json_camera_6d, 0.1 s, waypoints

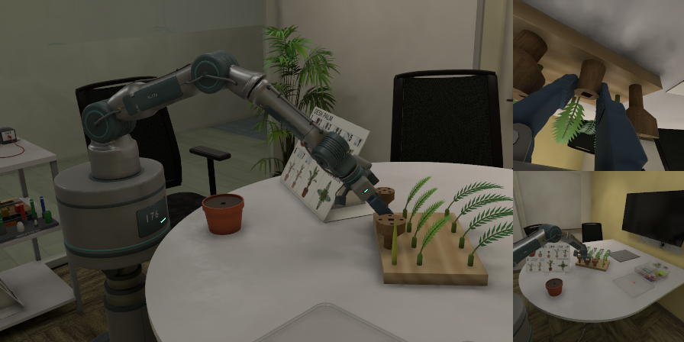R 356 120 1443, 66 70 28, -7 -31 95, 34. Base. Camera 652, -5 -95 -31
{"arm": {"position": [0.356, 0.120, 1.443], "rotation": [-0.747, 0.646, 0.159, -0.068, -0.312, 0.948], "gripper": 0.034}, "base": [0.000, 0.000, 0.000]}

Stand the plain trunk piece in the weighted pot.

{"arm": {"position": [0.292, 0.131, 1.421], "rotation": [-0.750, 0.643, 0.156, -0.070, -0.311, 0.948], "gripper": 0.000}, "base": [0.001, 0.000, 0.000]}
